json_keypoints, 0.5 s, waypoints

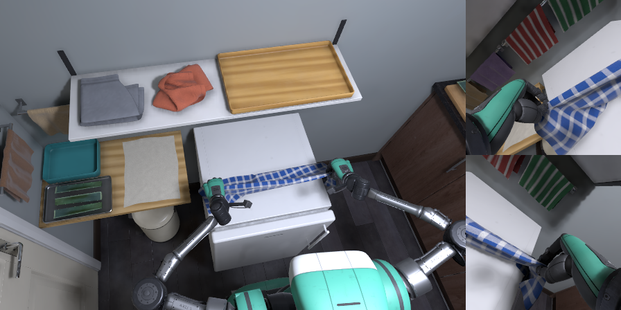R 538 -264 134, 26 0 -96, 96 1 26, 0, tips 14 33 125, 21 47 124, 4 50 124, -13 47 122, -27 48 109. L 542 216 134, 26 0 -96, -96 1 -26, 0, tips 18 -51 120, 22 -60 127, 4 -47 122, -12 -48 122, -28 -50 109. Base. Camera 57 301 1360, 45 -13 -88, -20 -98 4
{"right": {"points": [506.2, -264.5, 249.4, 528.1, -264.4, 130.9, 547.7, -264.2, 136.3], "thumb": [14.3, 33.1, 124.6], "index": [20.9, 46.7, 124.4], "middle": [3.9, 50.0, 124.4], "ring": [-12.5, 46.6, 122.0], "little": [-27.2, 48.5, 109.2]}, "left": {"points": [510.0, 216.2, 249.7, 532.2, 216.3, 131.3, 551.5, 216.2, 136.6], "thumb": [18.1, -51.4, 119.7], "index": [21.7, -60.2, 126.9], "middle": [3.6, -47.2, 122.4], "ring": [-12.3, -48.3, 121.7], "little": [-27.7, -50.4, 109.1]}, "base": [0.0, 0.0, 0.000]}

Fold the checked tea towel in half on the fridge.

{"right": {"points": [477.2, -265.7, 219.0, 498.4, -265.8, 100.5, 517.7, -265.6, 105.6], "thumb": [16.1, 45.5, 121.3], "index": [20.1, 41.5, 122.1], "middle": [4.1, 49.0, 123.7], "ring": [-12.5, 47.3, 121.9], "little": [-27.5, 49.2, 109.2]}, "left": {"points": [479.9, 214.8, 219.2, 501.8, 215.0, 100.7, 521.1, 214.9, 106.0], "thumb": [21.0, -77.3, 102.3], "index": [19.4, -32.0, 114.0], "middle": [4.5, -42.5, 119.4], "ring": [-12.3, -49.2, 121.7], "little": [-27.6, -50.4, 109.1]}, "base": [0.0, 0.1, 0.000]}
